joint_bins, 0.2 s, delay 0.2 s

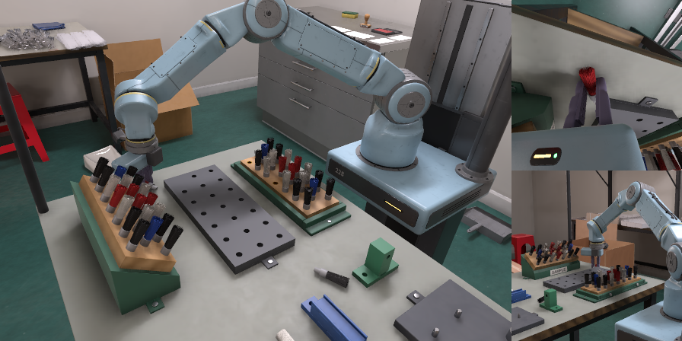R joints 30 59 22 70 -41 65 -141, 667 -212 812, 1 0 -100, -88 -48 0, 14. Torso joints 466. Base. Camera 879 525 1307, -49 -69 -53, -83 56 3

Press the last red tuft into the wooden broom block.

128 128 128 128 128 128 128 0 128 128 128 128
